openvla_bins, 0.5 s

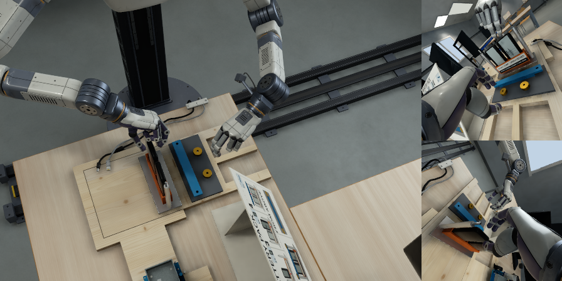R -163 9 1310, 15 79 59, 93 -31 18, 31, tips 15 24 124, 24 71 125, 7 70 125, -10 40 63, -22 39 58. L 38 21 1407, -31 73 61, 65 -31 69, 44, tips 15 -17 125, 23 -76 125, 6 -76 126, -10 -40 66, -22 -39 60. Camera 1340, 2 -49 -87

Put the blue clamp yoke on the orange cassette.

91 143 104 191 181 139 84 128 128 128 128 128 128 128 128 128 128 128 130 128 128 129 93 141 130 136 174 132 117 128 128 128 128 128 128 128 128 128 128 128 128 128 128 128
